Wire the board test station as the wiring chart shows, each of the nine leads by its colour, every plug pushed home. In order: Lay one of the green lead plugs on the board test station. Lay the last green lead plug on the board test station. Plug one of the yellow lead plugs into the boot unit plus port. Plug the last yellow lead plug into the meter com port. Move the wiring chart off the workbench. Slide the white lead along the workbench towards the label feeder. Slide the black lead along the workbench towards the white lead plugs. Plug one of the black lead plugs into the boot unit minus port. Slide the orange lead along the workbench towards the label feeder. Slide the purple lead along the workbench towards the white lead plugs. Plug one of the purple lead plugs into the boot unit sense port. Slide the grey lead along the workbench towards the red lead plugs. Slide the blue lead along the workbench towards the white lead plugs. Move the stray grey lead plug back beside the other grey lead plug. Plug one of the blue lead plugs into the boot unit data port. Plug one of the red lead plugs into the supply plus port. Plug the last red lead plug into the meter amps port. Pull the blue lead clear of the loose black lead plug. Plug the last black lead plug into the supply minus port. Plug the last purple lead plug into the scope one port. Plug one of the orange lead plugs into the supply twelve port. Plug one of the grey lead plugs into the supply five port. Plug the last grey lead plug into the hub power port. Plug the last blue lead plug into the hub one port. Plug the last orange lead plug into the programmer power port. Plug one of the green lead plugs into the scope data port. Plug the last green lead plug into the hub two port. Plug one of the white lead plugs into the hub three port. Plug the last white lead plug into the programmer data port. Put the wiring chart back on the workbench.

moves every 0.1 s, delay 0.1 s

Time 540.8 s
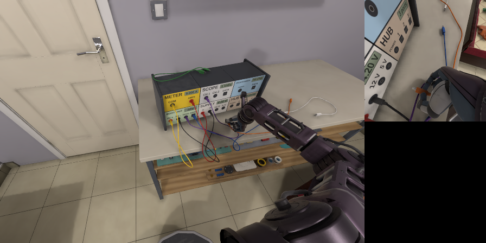C547 R552629374435568535575564515001t515528591i517546592m505538552r491536547l482535543e590584295 E478547

R490504524t502517490i503484488
R495502511t502518489i503482487
Rt502520488i504481486
Rt502516491i504485490
R500500499t501511494i502489493m500501499
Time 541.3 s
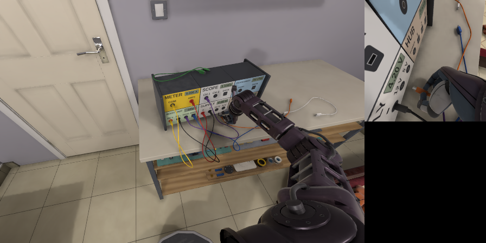C547 R548630382435568535575564515001t515529591i515546592m505538553r491536547l482535543e585585300 E478547

Rt501510495i502490494
R499500501
R497499504
R495498508e493498508
R494498510e492497510
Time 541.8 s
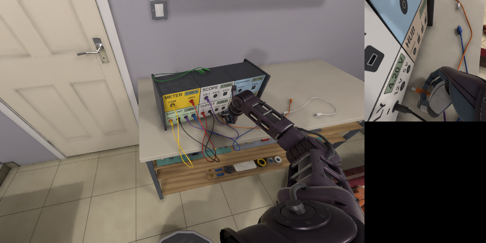C547 R548630383435568535575564515001t515529591i517546593m505539552r491536547l482535543e584585301 E478547

R494498510e493496509
hold
hold
hold
hold
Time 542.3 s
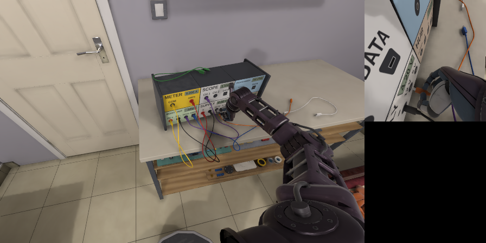C547 R546629386435568535575564515001t515529591i517546593m505539552r491536547l482535543e582584304 E478547

R500500499
R501501499
hold
R500500499
hold
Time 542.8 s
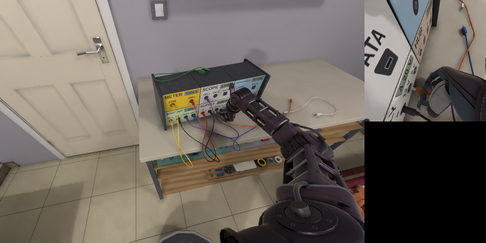C547 R547630386435568535575564515001t515529591i517546593m505539552r491536547l482535543e582584304 E478547

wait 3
R499499499
hold
hold
R499499499
R498499500
R498499501
R498499502
R498499503
R498500503
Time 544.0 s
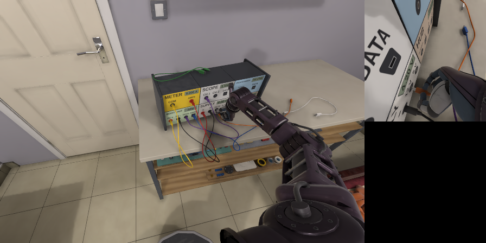C547 R546630387435568535575564515001t515529591i517546593m505539552r491536547l482535543e581584305 E478547

R498499502
R499497502
R499496503500500500500t501511494i500488493m500499501
Rt502513493i501487491
Rt502515492i501485490
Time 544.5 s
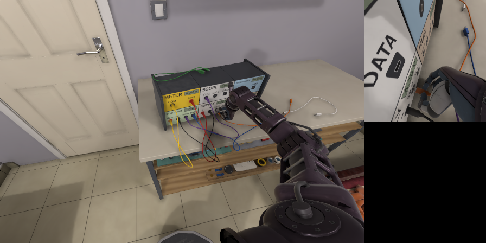C547 R546629389435568535575564514001t514529591i517547593m505538553r491536547l482535543e579584306 E478547

Rt503517490i502483488
Rt504518489i504482487
Rt504520488i504480485
R499500501498498499500
R499499504496496499500t504520487
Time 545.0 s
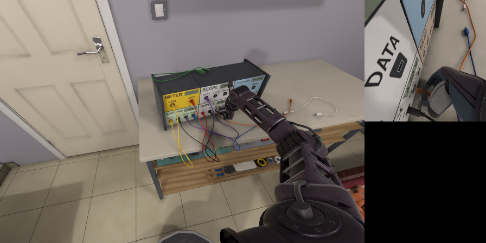C547 R546629389435568535575564515000t513529591i515547593m505538553r491536547l482535543e579584306 E478547

R498498505496497499500i505480484e493493509
R498498505499500499500e497492506
R497499504501502500500e499496503
R497499505502502500500e498499502
R497499505501502500500
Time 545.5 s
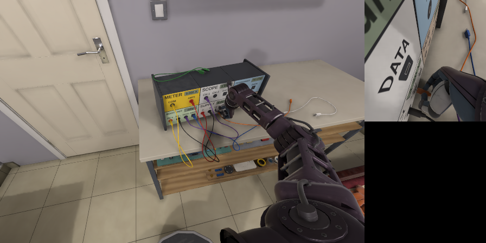C547 R546629390436570531576564514000t513529591i515547593m505538553r491536547l482535543e578582309 E478547

hold
hold
hold
R496499506502501501500
R496499508503502501500
R495499509
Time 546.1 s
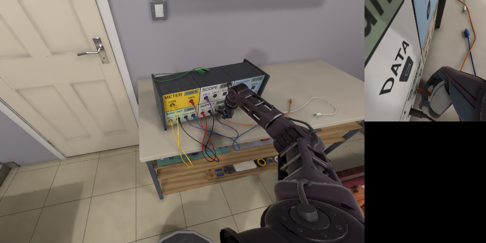C547 R545629391436569534576564513000t511530590i515547593m505538553r491536547l482535543e577582309 E478547

R495499508501501500500
R496499506
R496498506
R496498507
R495498507
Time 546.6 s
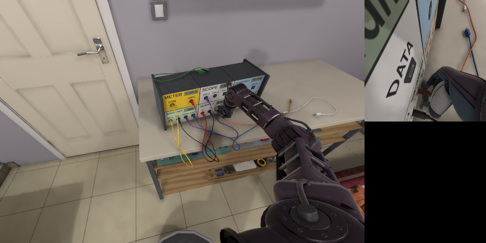C547 R545629392437569535576564512000t510530590i515547594m505538553r491536547l482535543e576583310 E478547

R499501501500500500500
R498500500
hold
hold
hold
hold
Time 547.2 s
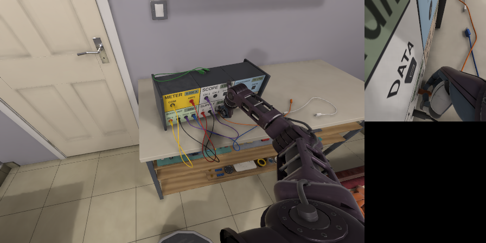C547 R545629392437569535576564512000t510530590i515547594m505538553r491536547l482535543e577583309 E478547

hold
R497499500t506517490i504482486m500500501r500500501l500500501
Rt505507497i502493493m500499504r501498502
R498499500t504496500i500505497m500499507r501497505l501497505
R498499500501500500500t504492501i499509498m500500505r500499505l501498506
Rt503491502i498509499m500500505r500500504
Rt501494501m500500504r500500502l500500503
Rt500498500i500502500r500500502
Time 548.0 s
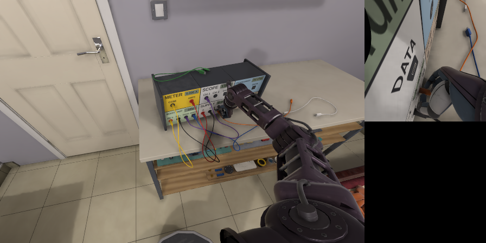C547 R545629391436569535576564513009t515524591i515555591m505537559r492534552l482533548e577583308 E478547

Rl500500502
R500499499t499501500r500500502
R501499499t500501500
hold
hold
Rl500500499
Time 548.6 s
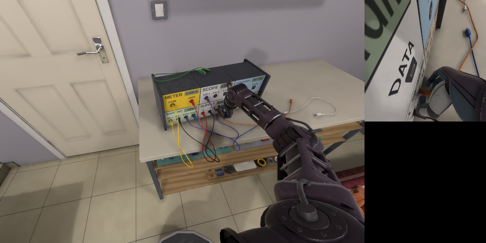C547 R545629391437569535576564513012t514523591i515557591m505537563r492534555l482533551e577583308 E478547

hold
hold
R513487488501497498500t500501499i500499500
R528474478502493495500t500504498i500496499m500500498r500500499l500500499
R539464477504488492500t500501499i500499500m500500499r499500500l501500500
R541463483505484489500t500499501m500500501
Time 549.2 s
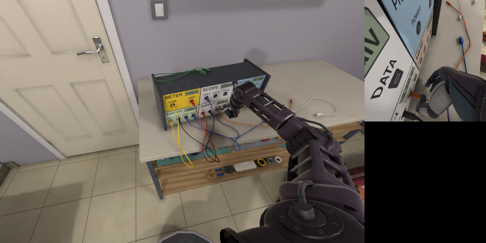C547 R552623386438571533578560518008t515525590i515555591m505537562r492534555l482533549e584580304 E478547

R543465488507482487500t500498501m500500501r500500501l500500501
R545469488508480486500
R547479482510479486500
R546490474512478486500
R544501467513479487500
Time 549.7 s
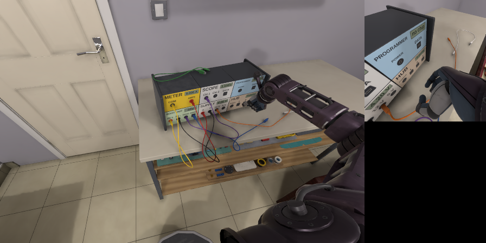C547 R575610379445580525578537551010t514523590i515556591m505536562r492534556l482533550e599564293 E478547

R541508464513479488500
R539513462513480490500e507451474
R538515462513481491500e505470477
R535515463512484493500
R532515464510486495500
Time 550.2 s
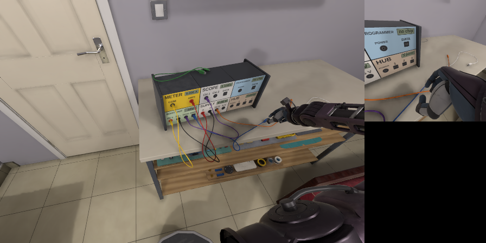C547 R595615362453584526560509580010t514523590i515556591m505536562r492534556l482533550e607539278 E478547

R521512473507490497500
R509508486
R500503496
hold
hold
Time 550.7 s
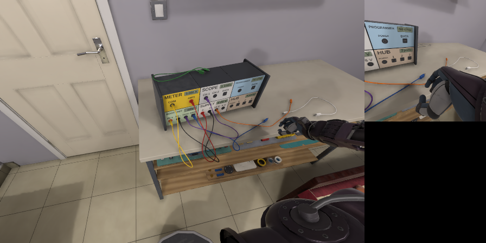C547 R603619353453584528550500586010t514523590i515556591m505536562r492534556l482533550e610541269 E478547

hold
hold
R498501500
R497501500
hold
hold
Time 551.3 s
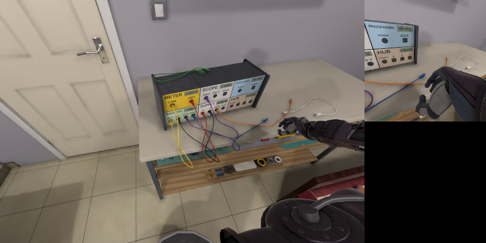C547 R602619353453584528551500586010t514523590i515556591m505536562r492534556l482533550e610541269 E478547

hold
B500499501
B501492505
B501482511
B502471519
B504461525
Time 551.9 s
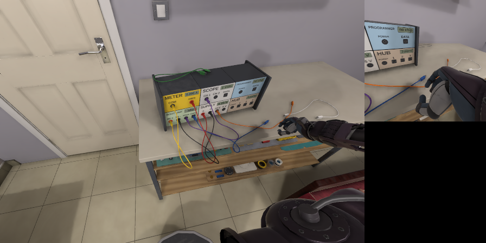C547 R603619353453584528551500586010t514523590i515556591m505536562r492534556l482533550e610541268 E478547

B505453530
B505449533
B505448534
B505449533
B505453530
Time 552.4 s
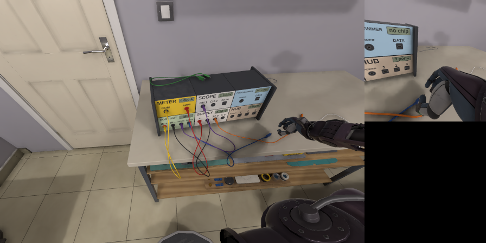C547 R602620353452584528551500586010t514523590i515556591m505536562r492534556l482533550e609541269 E478547

B504460526
R498499500 B503469521
B502479514
B501490506
B499493504
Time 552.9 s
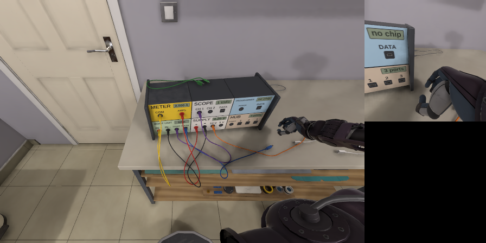C547 R602619353452584527551500586010t514523590i515556591m505536562r492534556l482533550e609541268 E478547

B498486509
B497475517
B496464524
B495456529
B495450533
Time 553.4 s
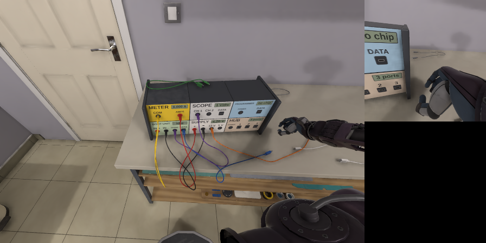C547 R603619354453584528551500586010t514523590i515556591m505536562r492534556l482533550e609541268 E478547

B495449534
B494449533
B495453531
B495459527
B496468521
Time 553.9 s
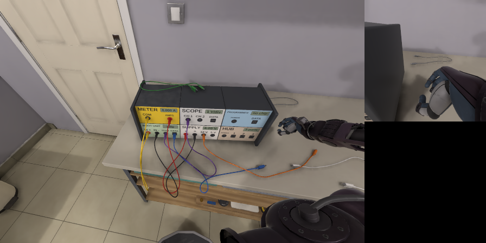C547 R602620353452584528551500586010t514523590i515556591m505536562r492534556l482533550e609541269 E478547

B497478514
B499489508
B498493505
B495487509
B492475517
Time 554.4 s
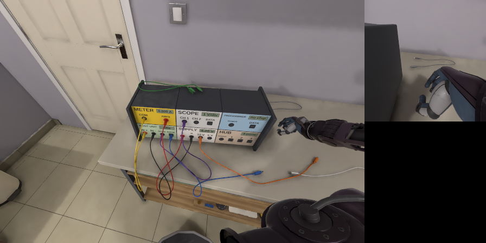C547 R602619353453584528551500586010t514523590i515556591m505536562r492534556l482533550e610541268 E478547

B488464524
B485456529
B484450533
B484449534
B484450534
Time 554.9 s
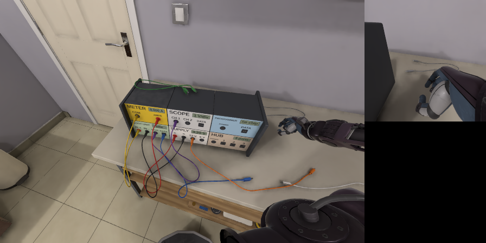C547 R602619354452583528551500586010t514523590i515556591m505536562r492534556l482533550e607541268 E478547

B485454531
B487460526
B490470520
B494481513
hold
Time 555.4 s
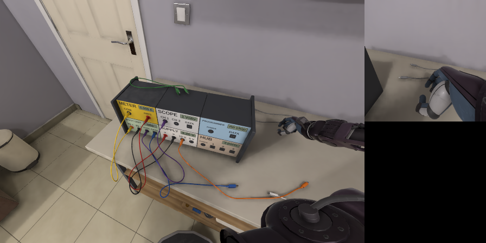C547 R601620353452583528551500586010t514523590i515556591m505536562r492534556l482533550e608541268 E478547

hold
hold
hold
hold
R497489511
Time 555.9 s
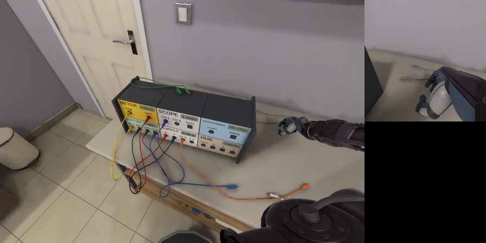C547 R602619353453584528551500586010t514523590i515556591m505536562r492534556l482533550e610541269 E478547

R493477522
R489476530
R488488534500501500500
R489499535
R490509533
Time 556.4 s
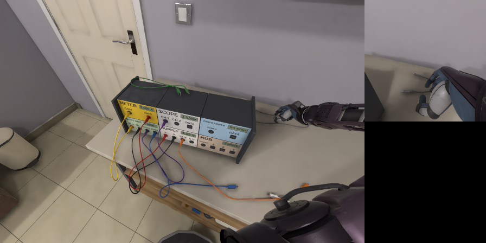C547 R598612367453584528551501586010t514523590i515556591m505536562r492534556l482533550e604534283 E478547

R491517526
R493523519
R495525516500501499500
R497523511
R498519505
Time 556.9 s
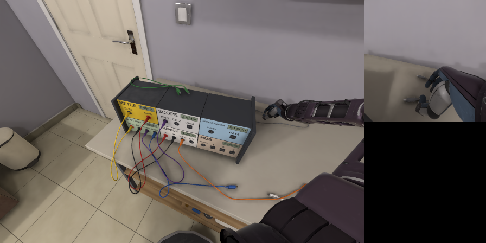C547 R595623378453584527552501586010t514523590i515556591m505536562r492534556l482533550e600544293 E478547

R500516501
R500515499
R500516499e498513504
R500512499e497508507
R499505500e497503505
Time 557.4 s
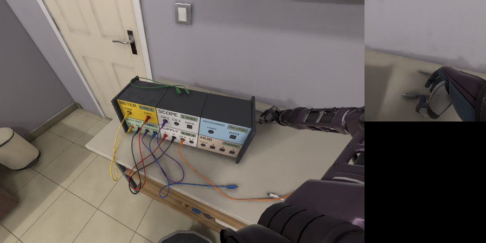C547 R595631378453584528552501585010t514523590i515556591m505536562r492534556l482533550e599551295 E478547

R499500500501500500500e498500502
R499499499e499500501
Re499500501
hold
hold
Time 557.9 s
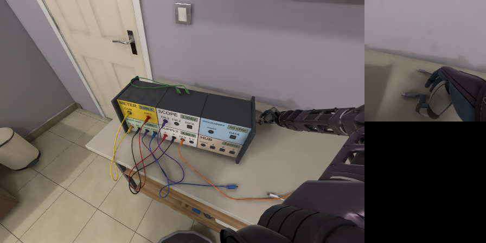C547 R595631378453584528552500585010t514523590i515556591m505536562r492534556l482533550e599552295 E478547

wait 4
R499499499
R503497499501501499500
R509493500501502498500
R516489499502504496500
R521486499503505495500
R524487496503505495500
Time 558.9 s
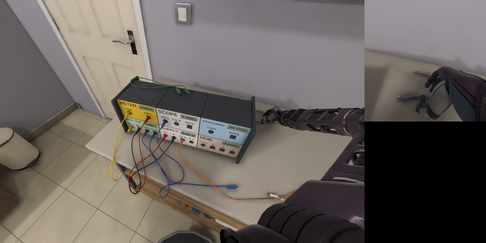C547 R600628378457585532555497583010t514523590i515556591m505536562r492534556l482533550e602553290 E478547

R523489494502505496500
R519493493501505497500
R512500493500504499500e507522479
R503505493499501501500e505526484
R492508496498499502500e501526489
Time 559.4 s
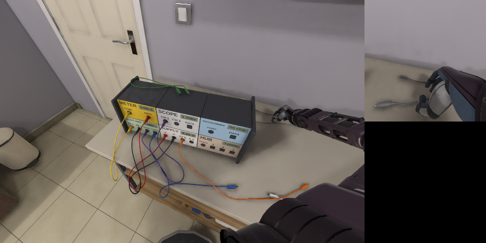C547 R610625377464586536561492579010t514523590i515556591m505536562r492534556l482533550e605558283 E478547

R483510499498497503500e498529493
R475510503498495504500e495528497
R472509504498494504500e493527500
R473506505499494504500e493522502
R478503505500495503500e493517503
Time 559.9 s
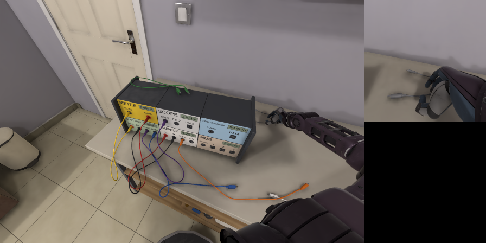C547 R601630377457585530556499583010t514523590i515556591m505536562r492534556l482533550e604573280 E478547

R484502503500496502500
R492500501
hold
hold
hold
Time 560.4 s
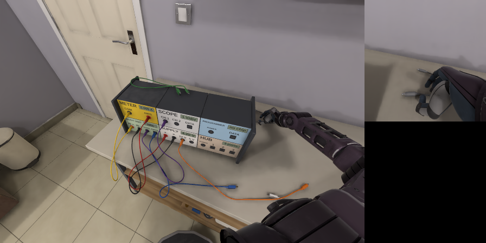C547 R596631378453584528552500586010t514523590i515556591m505536562r492534556l482533550e602576281 E478547

hold
hold
hold
R499498499
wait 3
B498501499
B493503495
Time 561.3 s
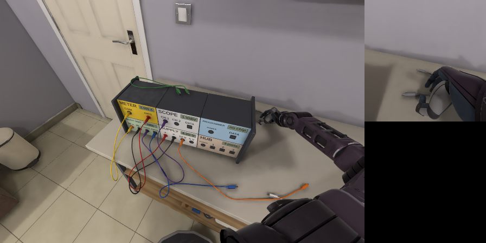C547 R596631378453584528552500586010t514523590i515556591m505536562r492534556l482533550e603576281 E478547

R498499499 B488505492
B490504493
hold
hold
R499502503
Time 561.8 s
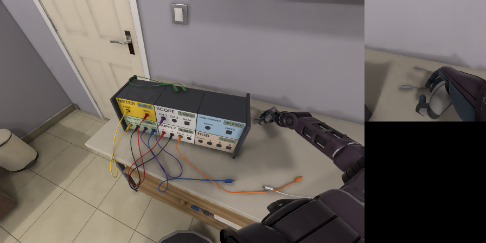C546 R595631379453584529552500586010t514523590i515556591m505536562r492534556l482533550e602576282 E478547

hold
hold
hold
hold
R498498501
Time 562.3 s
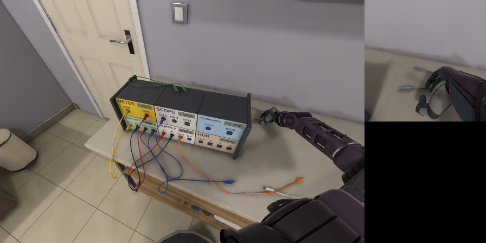C547 R596631378453584528552500586010t514523590i515556591m505536562r492534556l482533550e603576281 E478547

R493491510
R488486519
R488495519
R491508512
R495511505
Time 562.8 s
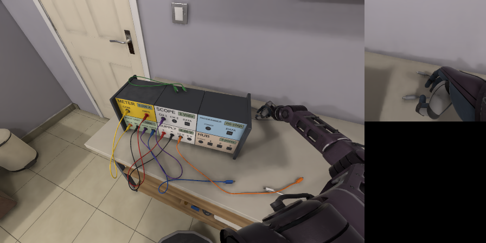C547 R592629384453584528552500586010t514523590i515556591m505536562r492534556l482533550e600578285 E478547

hold
hold
hold
R491505504
R484511509
